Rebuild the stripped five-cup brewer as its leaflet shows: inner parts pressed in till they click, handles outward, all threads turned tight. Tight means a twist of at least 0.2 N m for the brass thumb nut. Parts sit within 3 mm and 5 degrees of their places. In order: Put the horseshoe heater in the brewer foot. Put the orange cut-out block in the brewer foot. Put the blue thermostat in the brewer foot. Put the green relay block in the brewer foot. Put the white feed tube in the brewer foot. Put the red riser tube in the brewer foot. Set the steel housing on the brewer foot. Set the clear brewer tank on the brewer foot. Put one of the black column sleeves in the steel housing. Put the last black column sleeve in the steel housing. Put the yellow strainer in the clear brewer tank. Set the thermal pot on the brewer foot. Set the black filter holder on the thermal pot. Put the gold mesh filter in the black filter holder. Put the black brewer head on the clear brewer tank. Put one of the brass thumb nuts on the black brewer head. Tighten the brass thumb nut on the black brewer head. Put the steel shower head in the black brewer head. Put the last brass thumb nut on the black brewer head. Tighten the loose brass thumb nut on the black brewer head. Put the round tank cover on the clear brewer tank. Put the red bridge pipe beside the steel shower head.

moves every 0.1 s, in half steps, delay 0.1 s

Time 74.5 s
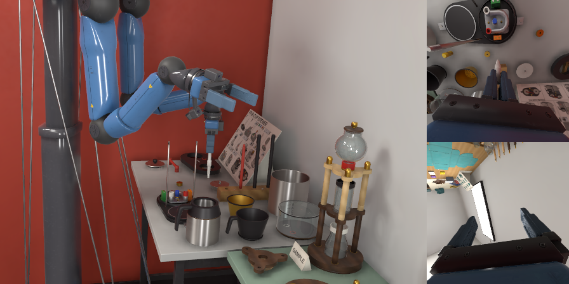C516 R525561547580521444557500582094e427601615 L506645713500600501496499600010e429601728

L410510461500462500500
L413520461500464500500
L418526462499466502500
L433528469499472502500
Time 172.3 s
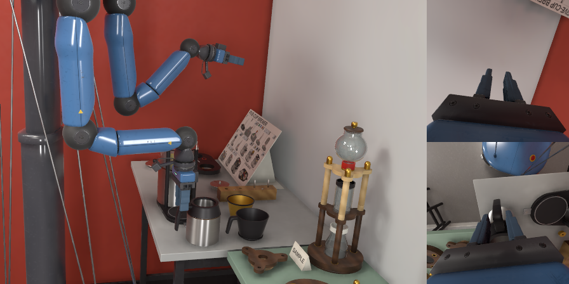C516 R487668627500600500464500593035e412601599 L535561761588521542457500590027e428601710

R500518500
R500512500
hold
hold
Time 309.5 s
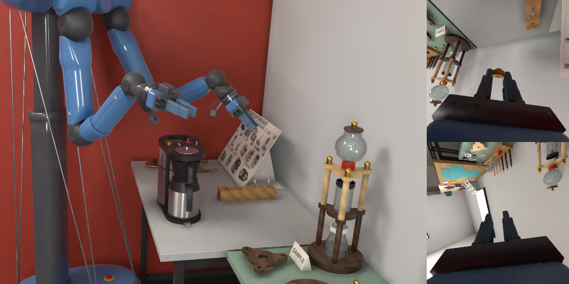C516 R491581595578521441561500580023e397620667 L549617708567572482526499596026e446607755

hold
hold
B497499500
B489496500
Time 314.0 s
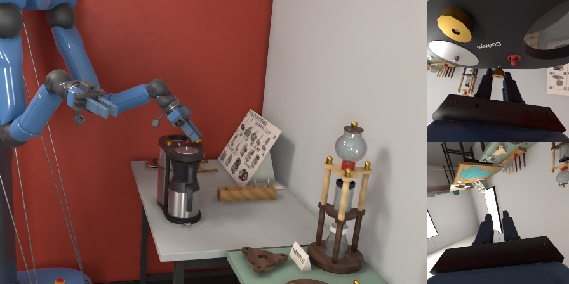C516 R438581582578521440561500579023e344620654 L496628695567572482526500596026e391609744

L500506500
hold
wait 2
L500502500500500500510
L500502500500500500508
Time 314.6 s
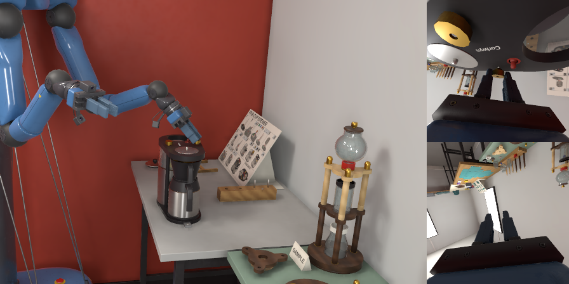C516 R438581582578521440561500579023e344620654 L496629695567572482526500596026e390609744

hold
hold
L500500500502500507500
L500502500507500521500
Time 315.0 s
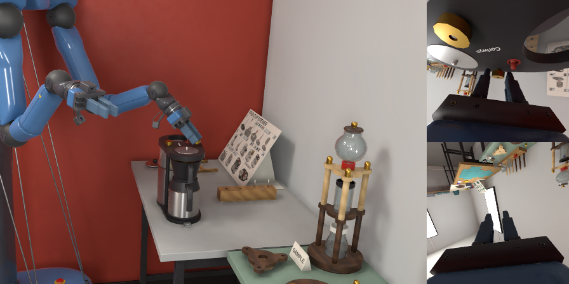C516 R438581582578521440561500579023e344620654 L496629695567572482526500596034e390609744

L500504500507500529500
L500504500508498532500
L500504500509500533500
L500502500509500533500
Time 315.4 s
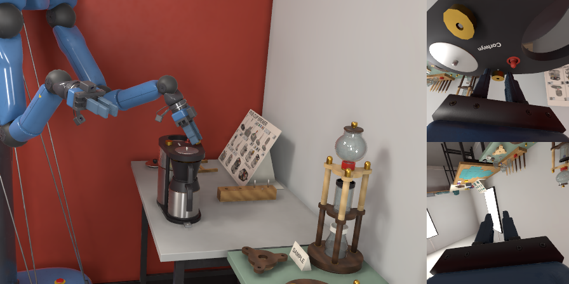C516 R438581582578521440561500579023e344620654 L496630695552584486526500597034e398603740

L497502500508500532500
L496500502508500532500
L496500502509500533500
L499500502509500533500
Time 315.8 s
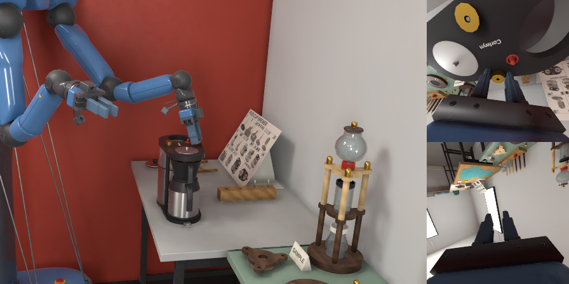C516 R438581582578521440561500579023e344620654 L496631695530595492526500597034e409593736

L500502500508500532500
L498500499509500530500
L497498500506484525500
L497498500501456511500
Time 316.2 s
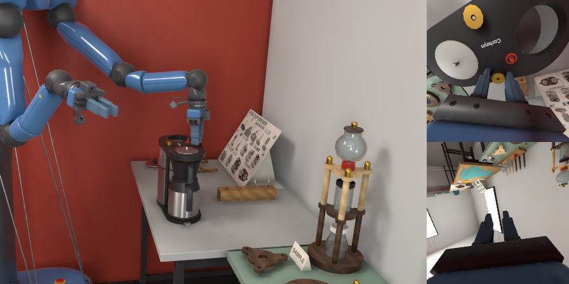C516 R438581582578521440561500579023e344620654 L496631695503600500525499597034e421578731

L499500502500438503500
L499498502500432500500
L499498502498448499500
L500500500500476500500
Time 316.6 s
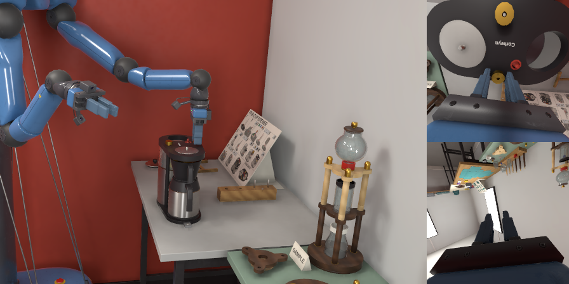C516 R438581582578521440561500579023e344620654 L495631695500600500480500598034e424573730

L500500500500494500500
hold
L500502500500500500493
L500498500
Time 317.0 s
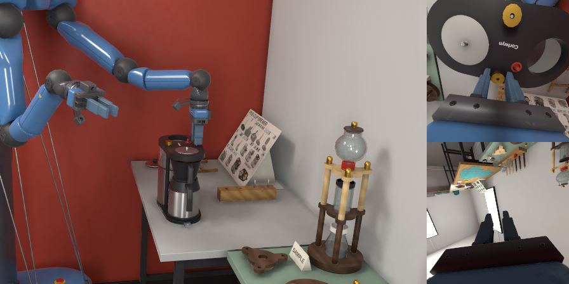C516 R438581582578521440561500579023e344620654 L495631695500600500474500597034e423574731

L500498500500500500493
hold
L500500500500500500493
hold
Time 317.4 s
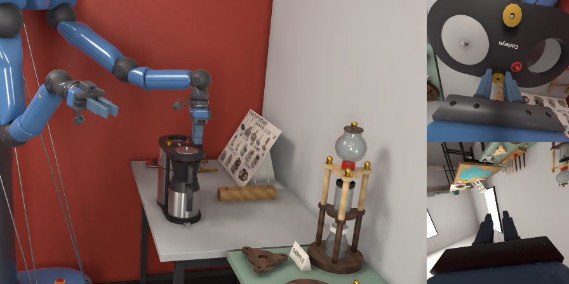C516 R438581582578521440561500579023e344620654 L495631695500600500474500597027e424573731

L500500500500500500493
hold
L500500500500524500500
L500500500500566500500
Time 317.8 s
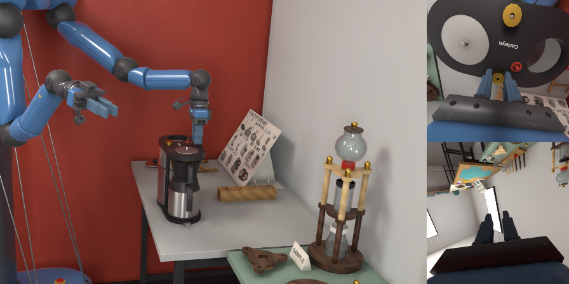C516 R438581582578521440561500579023e344620654 L495631695500600500474500597026e424573731

L500500500500596500500
L500500500500604500500
L500500500500604500500
L500500500500604500500
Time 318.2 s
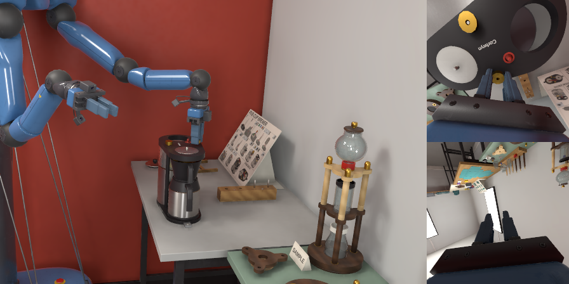C516 R438581582578521440561500579023e344620654 L495631695500600500545500589026e424573731

L500500500500606500500
L500500500500606500500
L500500500500606500500
L500500500500604500500
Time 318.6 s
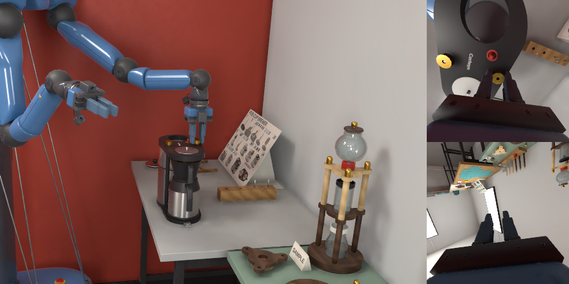C516 R438581582578521440561500579023e344620654 L495631695500600500595500530026e423573731

L500500500500604500500
L500500500501606498500
L500500500501606498500
L500500500502604501500
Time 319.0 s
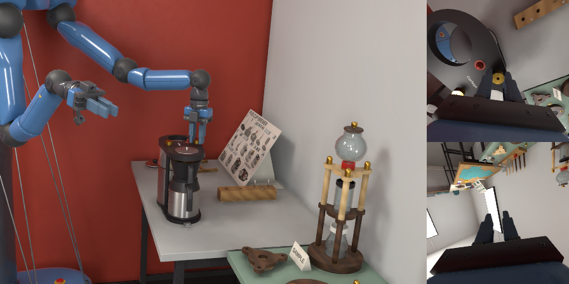C516 R438581582578521440561500579023e344620654 L495631695501600500588500452026e423574731

L500500500502604501500
L500500500500606500500
L500500500500606500500
L500500500500604500500
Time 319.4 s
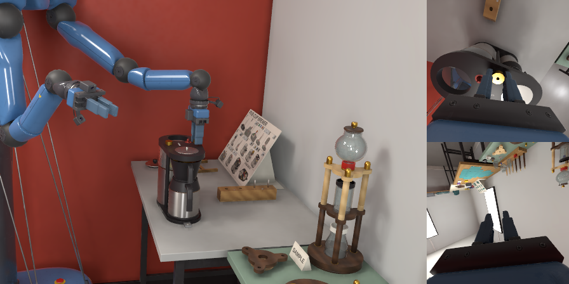C516 R438581582578521440561500579023e344620654 L495631695500600500537500407026e423573731

L500500500500580500500
L500500500501540498500
hold
hold
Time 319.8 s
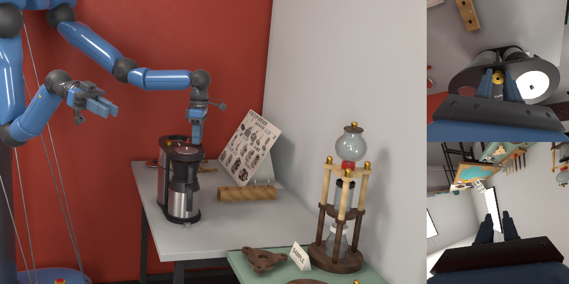C516 R438581582578521440561500579023e344620654 L495631695501600500481500402026e423574731

L500500500500500500510
L500500500500500500508
hold
hold
L500498500500492500500
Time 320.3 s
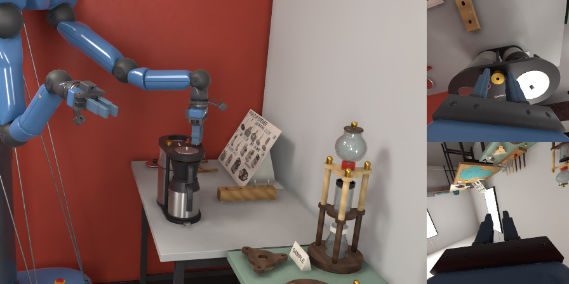C516 R438581582578521440561500579023e344620654 L495631695501600500480500402036e423574731

L500498500500454500500
L499500502500414500500
L497500500500396500500
L500498500500392500500
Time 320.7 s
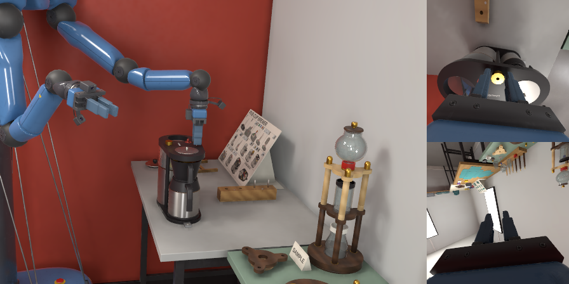C516 R438581582578521440561500579023e344620654 L495631695500600500524500403034e423574731

L500498500500392500500
L500500500500392500500
L500500500500392500500
L500498500498392499500
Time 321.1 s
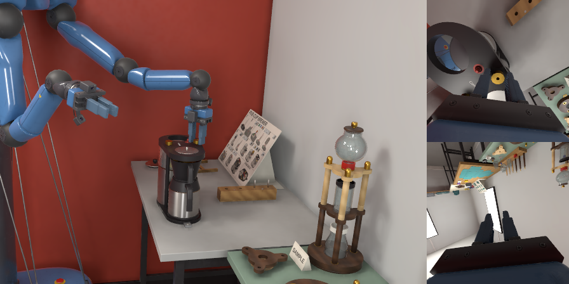C516 R438581582578521440561500579023e344620654 L495631695500600501588500452034e423573731

L500498500498392499500
L499500502500392500500
L499500502500392500500
L498500499500392500500
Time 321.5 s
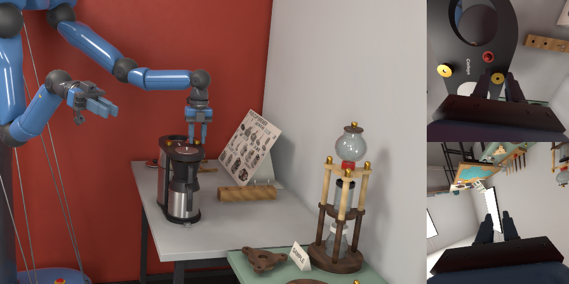C516 R438581582578521440561500579023e344620654 L495631695501600500598499521034e423574731

L498500499500392500500
L500498500500392500500
L500498500498392499500
L500500500498392499500
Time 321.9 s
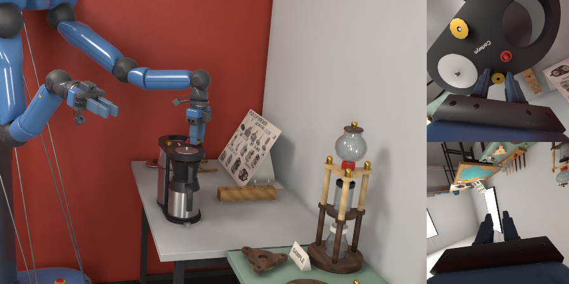C516 R438581582578521440561500579023e344620654 L495631695500600501542499591034e423573730

L499500502500392500500
L500498500500392500500
L500500500498392499500
L500500500498392499500
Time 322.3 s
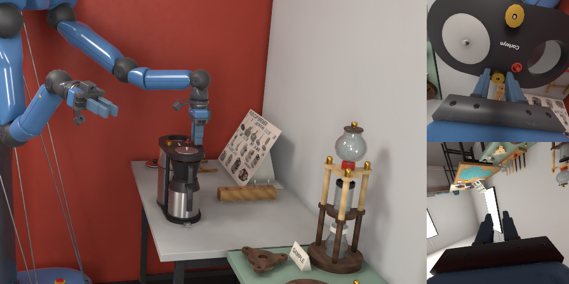C516 R438581582578521440561500579023e344620654 L495631695500600501471499596034e423573730

L499500502500392500500
L500498500500392500500
L500498500498392499500
L500498500498392499500
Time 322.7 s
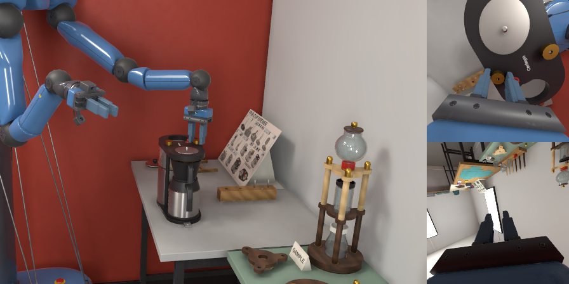C516 R438581582578521440561500579023e344620654 L495631695500600501406500534034e423573730

L499500502500392500500
L500500500500392500500
L500500500500392500500
L500500500498400499500
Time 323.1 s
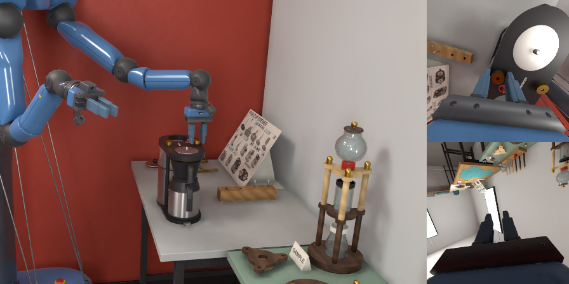C516 R438581582578521440561500579023e344620654 L495631695500600501411500455034e423573731

L500500500498438499500
L499500502500478500500
L500498500
L498498499500500500493
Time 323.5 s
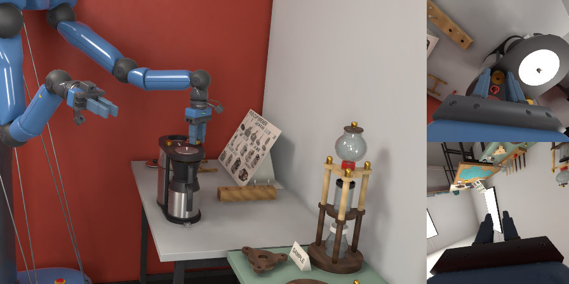C516 R438581582578521440561500579023e344620654 L495631695500600500434500425034e423574731

hold
L500500500500500500493
hold
hold
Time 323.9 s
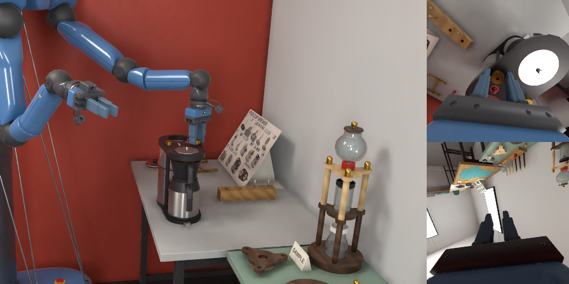C516 R438581582578521440561500579023e344620654 L495631695500600500434500424034e423573731

L499500502500500500493
hold
L500498500500500500493
L500500500500508500500
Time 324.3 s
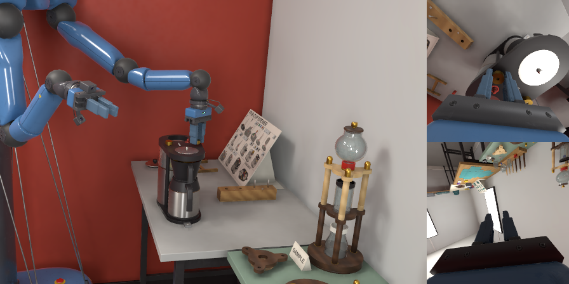C516 R438581582578521440561500579023e344620654 L495631695500600500435500424026e423574731

L500500500500546500500
L500500500500586500500
L500500500500604500500
L499500502500608500500
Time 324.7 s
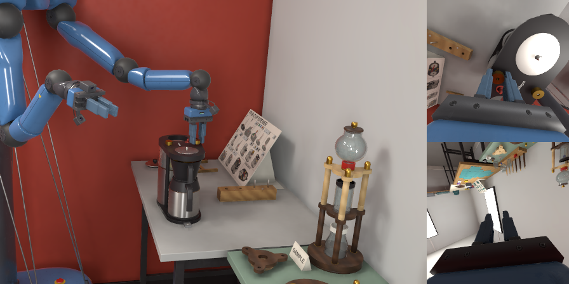C516 R438581582578521440561500579023e344620654 L495631695500600500409500460026e424573731

L499500502500608500500
L500500500502608501500
L500500500503608500500
L500500500500608500500
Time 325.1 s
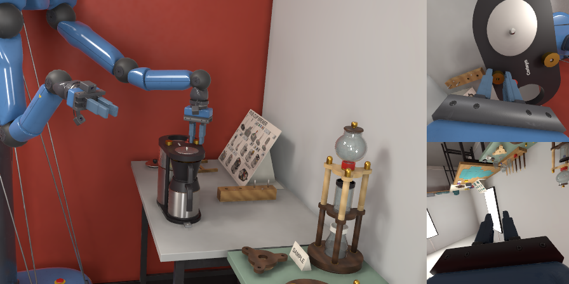C516 R438581582578521440561500579023e344620654 L495631695500600500408500540026e424573731

L500500500500608500500
L500500500500610500500
L500500500502610501500
L500500500502608501500
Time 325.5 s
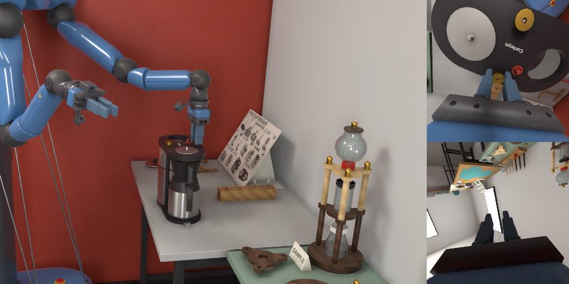C516 R438581582578521440561500579023e344620654 L495631695500600500467500594026e423574731

L500500500500608500500
L500500500500608500500
L500500500503608500500
L500500500501608498500
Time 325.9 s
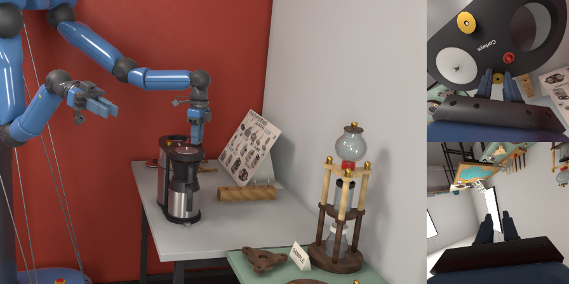C516 R438581582578521440561500579023e344620654 L495631695500600500537500593026e423574731

L500500500500608500500
L500500500502608501500
L500500500501608498500
L500500500500608500500
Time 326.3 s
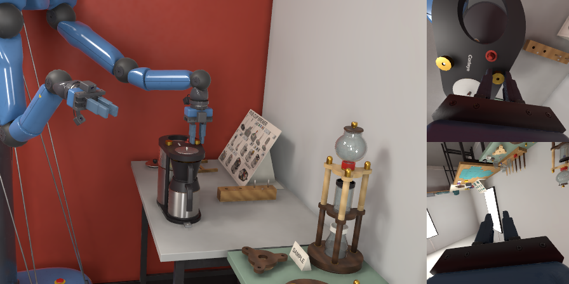C516 R438581582578521440561500579023e344620654 L495631695500600500597500526026e424573731

L500500500502608501500
L498498499500608500500
L498498499500608500500
L498500499500608500500
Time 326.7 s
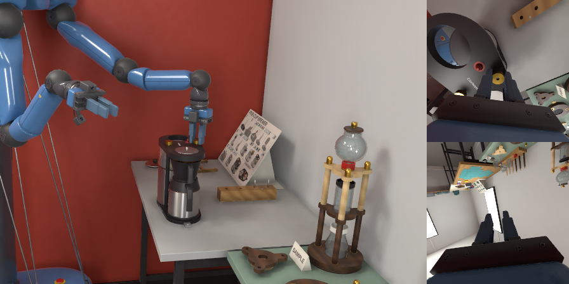C516 R438581582578521440561500579023e344620654 L495631695500600500590500456026e423574731

L498500499500608500500
L498500499502608501500
L498500499502608501500
L498498499500602500500
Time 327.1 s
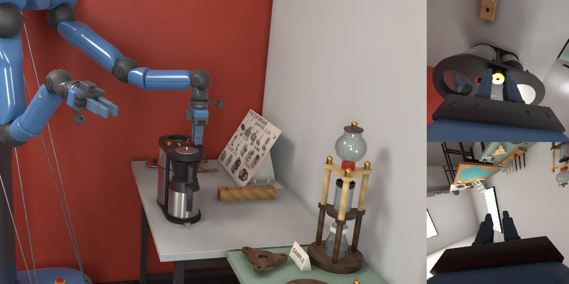C516 R438581582578521440561500579023e344620654 L495631695500600500529500404026e424573731

L498498499500564500500
hold
hold
hold
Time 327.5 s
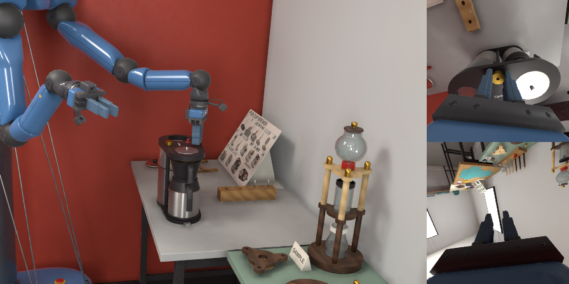C516 R438581582578521440561500579023e344620654 L495631695500600500481500402026e423574731

L498498499500500500510
L498498499500500500508
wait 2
L499500502
hold
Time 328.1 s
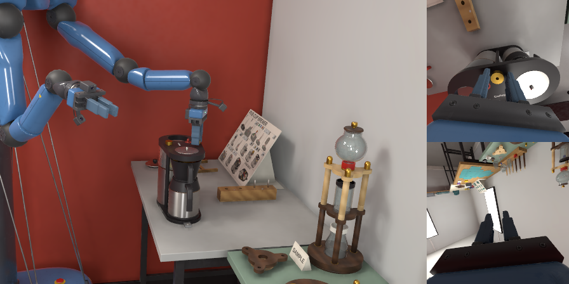C516 R438581582578521440561500579023e344620654 L495631695500600500481500402036e423573731

L500500503500476500500
L502498501500432500500
L500500500500402500500
L500500500500392500500
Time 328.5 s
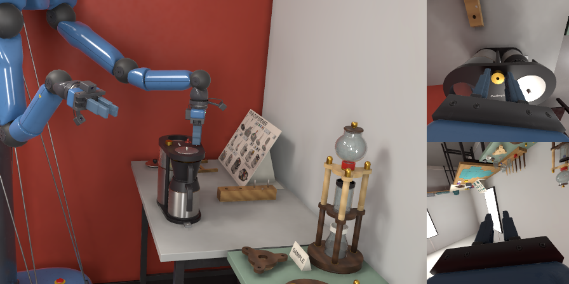C516 R438581582578521440561500579023e344620654 L495631695500600500505500400034e423574731

L500500500500392500500
L500498500500392500500
L499498502500392500500
L500498500500392500500
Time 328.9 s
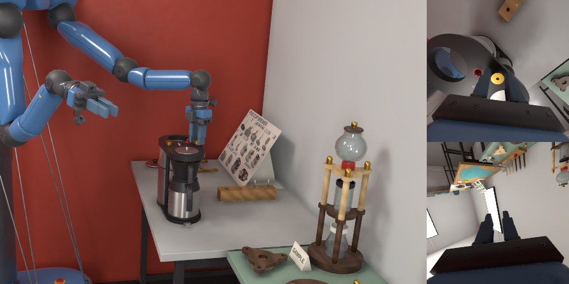C516 R438581582578521440561500579023e344620654 L495631695500600500576500435034e424573731

L500500500500392500500
L498500499500392500500
L497500500500392500500
L500500500501392498500
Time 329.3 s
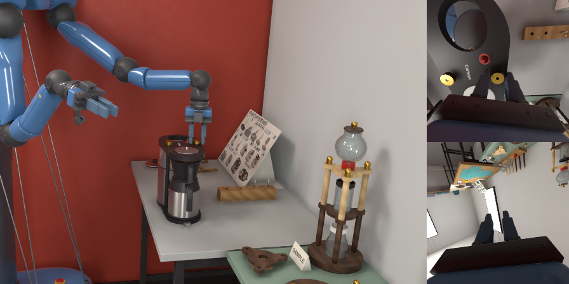C516 R438581582578521440561500579023e344620654 L495631695500600500599500512034e424573731

L500500500501392498500
L500498500498392499500
L499498502498392499500
L499500502500392500500
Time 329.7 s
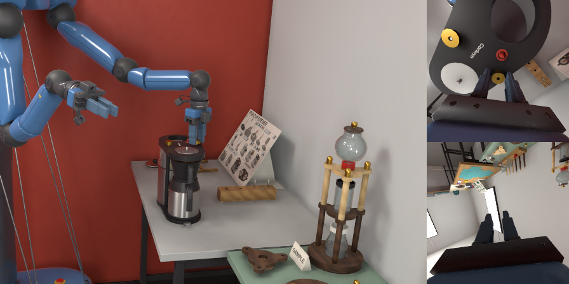C516 R438581582578521440561500579023e344620654 L495631695501600501559499581034e423573730

L500500500500392500500
L500498500498392499500
L500498500498392499500
L500500500500392500500
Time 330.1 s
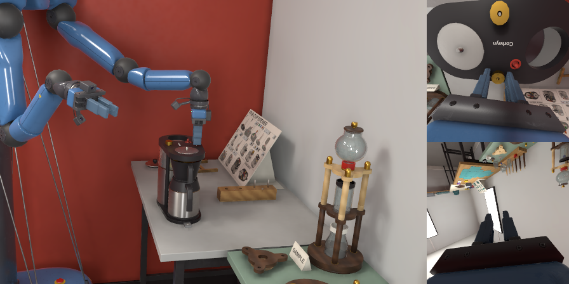C516 R438581582578521440561500579023e344620654 L495631695501600501481500598034e423574731

L500500500500392500500
L500500500498392499500
L499500502498392499500
L499498502500392500500
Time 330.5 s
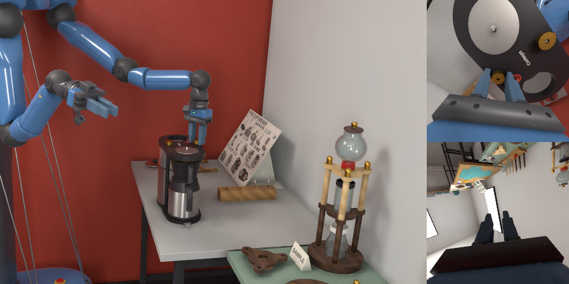C516 R438581582578521440561500579023e344620654 L495631695500600501421500561034e423573730

L500498500500392500500
L500498500498392499500
L498500499498392499500
L500500500500392500500
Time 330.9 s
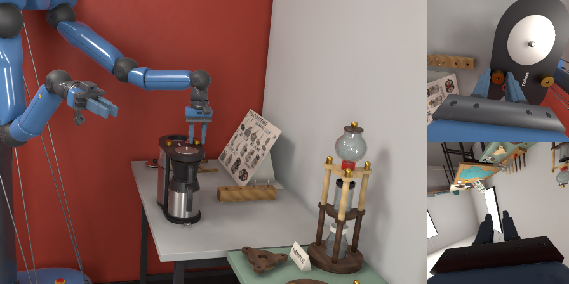C516 R438581582578521440561500579023e344620654 L495631695500600500404500474034e423574731

L500500500500416500500
L500498500500460500500
hold
hold
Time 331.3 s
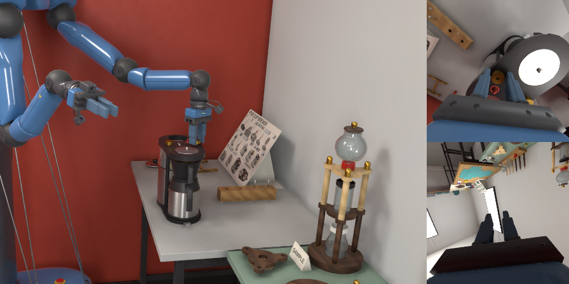C516 R438581582578521440561500579023e344620654 L495631695500600500434500425034e423573731

L500500500500500500493
hold
L500500500500500500493
hold
L499500502500502500493
L499498502500502500493
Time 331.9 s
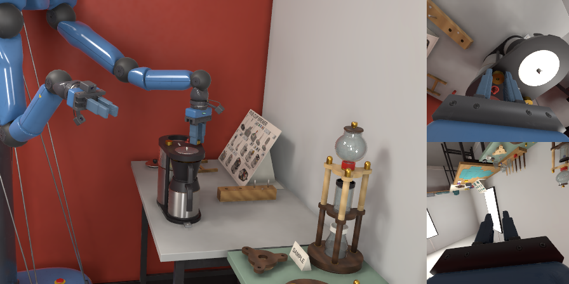C516 R438581582578521440561500579023e344620654 L495631695500600500435500424027e424573730

hold
L500498500500500500493
L500500500500524500500
L500500500500568500500
